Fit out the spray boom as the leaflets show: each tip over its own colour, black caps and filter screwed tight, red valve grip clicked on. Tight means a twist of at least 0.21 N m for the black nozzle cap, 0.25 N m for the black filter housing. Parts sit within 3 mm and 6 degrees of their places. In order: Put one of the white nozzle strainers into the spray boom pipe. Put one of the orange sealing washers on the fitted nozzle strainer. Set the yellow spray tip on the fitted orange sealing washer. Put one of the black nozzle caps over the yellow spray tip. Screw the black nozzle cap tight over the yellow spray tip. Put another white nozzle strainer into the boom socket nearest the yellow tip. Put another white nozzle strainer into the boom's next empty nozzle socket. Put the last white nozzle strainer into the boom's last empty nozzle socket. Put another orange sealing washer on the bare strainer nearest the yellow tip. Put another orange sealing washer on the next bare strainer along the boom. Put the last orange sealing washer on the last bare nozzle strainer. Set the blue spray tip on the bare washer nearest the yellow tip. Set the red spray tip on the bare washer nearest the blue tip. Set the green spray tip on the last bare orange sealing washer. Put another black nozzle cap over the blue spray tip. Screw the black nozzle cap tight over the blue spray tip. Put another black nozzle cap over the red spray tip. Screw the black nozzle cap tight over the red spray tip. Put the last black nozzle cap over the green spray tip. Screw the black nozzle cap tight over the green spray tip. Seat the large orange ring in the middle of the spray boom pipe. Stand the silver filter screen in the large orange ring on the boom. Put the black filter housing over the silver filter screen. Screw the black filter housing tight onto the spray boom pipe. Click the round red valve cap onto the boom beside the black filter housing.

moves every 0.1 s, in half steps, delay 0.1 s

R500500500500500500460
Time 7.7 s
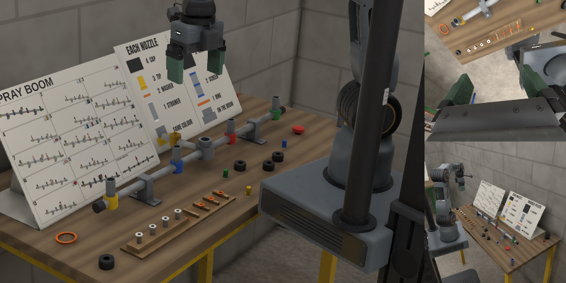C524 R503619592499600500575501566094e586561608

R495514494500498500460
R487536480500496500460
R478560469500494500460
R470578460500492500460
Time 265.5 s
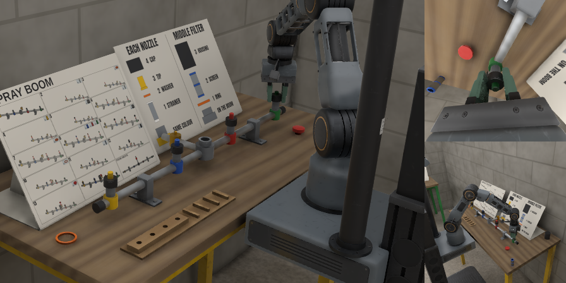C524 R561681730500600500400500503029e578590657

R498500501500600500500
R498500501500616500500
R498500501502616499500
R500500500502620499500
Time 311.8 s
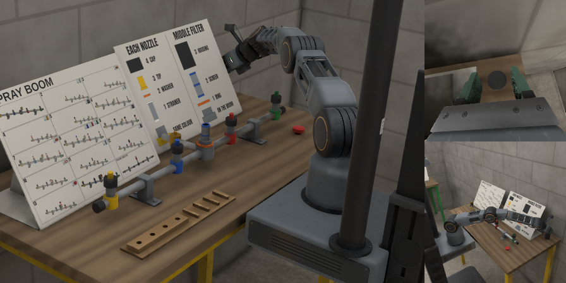C524 R521681792438565545559500581057e571634688

hold
hold
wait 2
R495512504
R494522508
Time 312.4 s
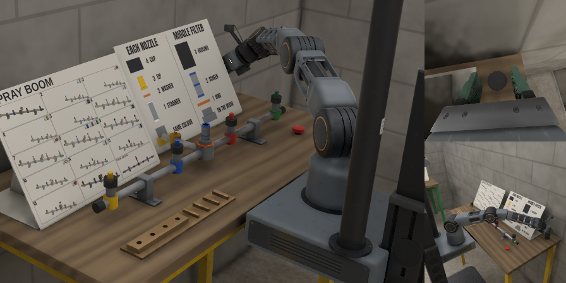C524 R521681792438565545559500581057e571634688

R494530505
R498530501
R500530500
R500528500
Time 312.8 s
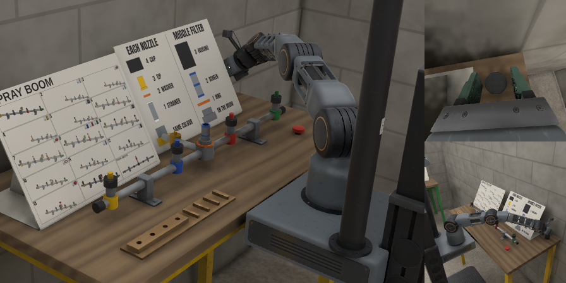C524 R520687793438565545559500581057e570639689

R500516500
R500506500
hold
hold
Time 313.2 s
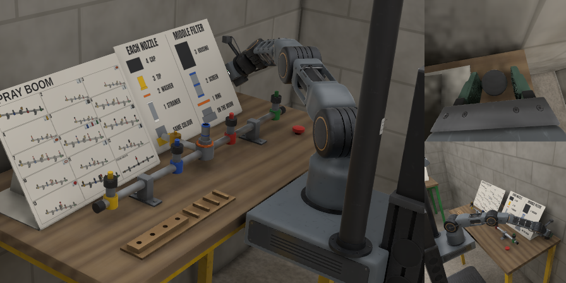C524 R520691793438564545559500581057e570642690

hold
R500500500498500501460
R500500500498500501460
R500500500500500500460
hold
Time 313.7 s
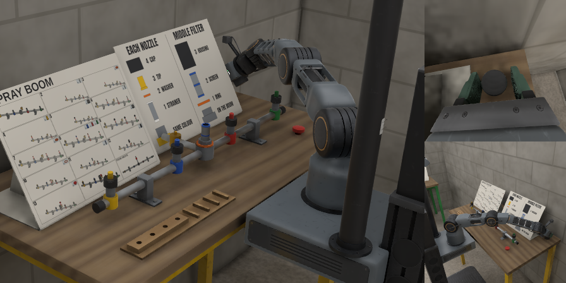C524 R520691793438565545559500581057e570642690

hold
R500500500500500500460
R500500500500500500490
R500500500500500500490
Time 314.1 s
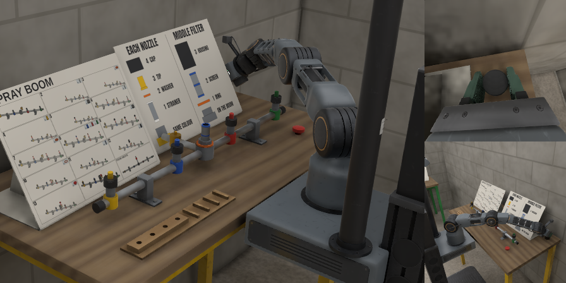C524 R520691793438564545559500581043e570642690

R500500500500500500490
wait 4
R500472500
R500444500
R504422499
R512422495
